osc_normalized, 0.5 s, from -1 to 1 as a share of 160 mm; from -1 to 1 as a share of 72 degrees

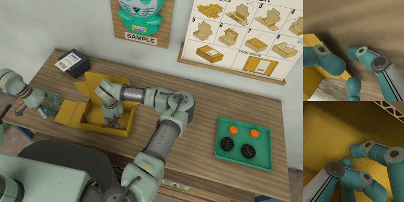R 434 -51 10, 1 0 -100, -3 100 0, 20, tips 0 31 96, 9 -2 140, -14 -4 139. L 414 241 12, 1 -46 -89, -2 89 -46, 10, tips 0 -1 146, 17 -10 108, -16 -9 108. Base. Camera 13 -274 884, 54 7 -84, 19 -98 4

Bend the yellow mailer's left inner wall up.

[-0.004, -0.002, 0.027, 0.000, 0.000, 0.000, 0.66, 0.000, 0.000, 0.000, 0.000, 0.000, 0.000, 0.000, 0.000, 0.000, 0.007, -0.201, 0.085, 0.000, 0.000, 0.000, 0.86, 0.000, 0.013, 0.006, 0.000, 0.000, 0.000, 0.000, 0.000, 0.000, 0.000, 0.000, 0.000]
